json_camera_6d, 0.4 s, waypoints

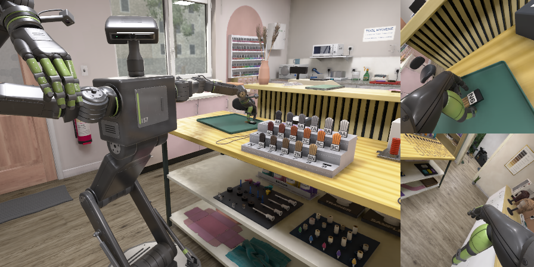R -282 -70 504, 2 96 28, 81 15 -57, 96, tips 15 -12 123, 21 106 124, 4 106 125, -13 107 122, -28 104 102. L 344 -95 1676, 4 97 26, -69 21 -69, 28, tips 15 -17 124, 15 -76 125, 6 -44 74, -10 -40 66, -22 -39 60. Base. Camera 421, -2 -96 -28
{"right": {"position": [-0.282, -0.070, 0.504], "rotation": [0.590, -0.239, 0.771, 0.807, 0.149, -0.571], "gripper": 0.096, "thumb": [0.015, -0.012, 0.123], "index": [0.021, 0.106, 0.124], "middle": [0.004, 0.106, 0.125], "ring": [-0.013, 0.107, 0.122], "little": [-0.028, 0.104, 0.102]}, "left": {"position": [0.344, -0.095, 1.676], "rotation": [0.724, 0.147, -0.674, -0.688, 0.214, -0.693], "gripper": 0.028, "thumb": [0.015, -0.017, 0.124], "index": [0.015, -0.076, 0.125], "middle": [0.006, -0.044, 0.074], "ring": [-0.010, -0.040, 0.066], "little": [-0.022, -0.039, 0.060]}, "base": [0.000, 0.000, 0.000]}

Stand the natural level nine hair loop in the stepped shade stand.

{"right": {"position": [-0.281, -0.070, 0.504], "rotation": [0.590, -0.239, 0.771, 0.807, 0.148, -0.571], "gripper": 0.096, "thumb": [0.015, -0.012, 0.123], "index": [0.021, 0.106, 0.124], "middle": [0.004, 0.106, 0.125], "ring": [-0.013, 0.107, 0.122], "little": [-0.028, 0.104, 0.102]}, "left": {"position": [0.342, -0.098, 1.675], "rotation": [0.635, -0.286, -0.718, -0.690, 0.208, -0.693], "gripper": 0.028, "thumb": [0.014, -0.017, 0.124], "index": [0.015, -0.076, 0.125], "middle": [0.006, -0.043, 0.073], "ring": [-0.010, -0.041, 0.065], "little": [-0.021, -0.039, 0.060]}, "base": [0.000, 0.000, 0.000]}
